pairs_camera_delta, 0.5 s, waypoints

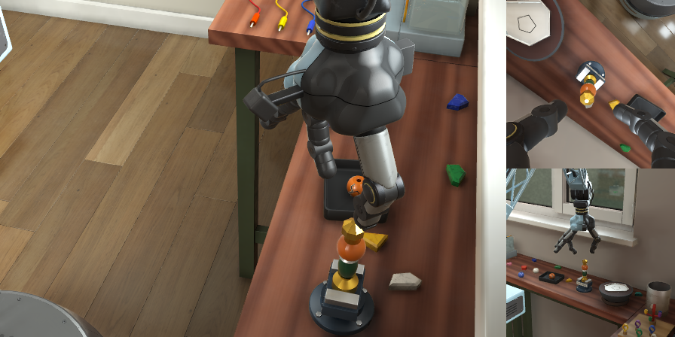R 96 16 684, 7 75 66, -40 -59 71, 59, tips 0 -42 176, 30 125 157, 0 40 178, -30 124 157. Camera 688, 0 -74 -68

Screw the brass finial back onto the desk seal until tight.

position x=-36 y=-25 z=-12 rotation rx=-2.9 ry=+10.3 rz=-11.0 grip=+1 thumb thumb_x=+0 thumb_y=+0 thumb_z=+0 index index_x=+0 index_y=+0 index_z=+0 middle middle_x=+0 middle_y=+0 middle_z=+0 ring ring_x=+0 ring_y=+0 ring_z=+0
